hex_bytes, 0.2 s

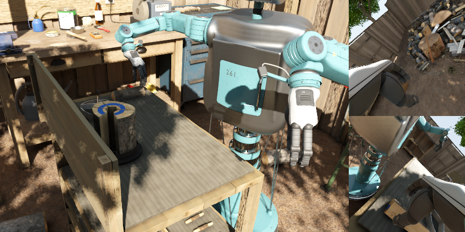R -150 539 1330, 2 100 -4, 53 -4 -84, 68, tips 15 5 125, 21 87 126, 4 88 126. L 264 377 542, 5 100 -8, 17 7 98, 47, tips 16 -15 125, 21 -78 126, 4 -78 126. Base. Camera 620, 1 48 88, 100 -2 0

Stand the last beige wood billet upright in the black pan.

7F28088AF8008008004BA800800800800800800800800800800800800800800800813800800800800800800800800800800800800
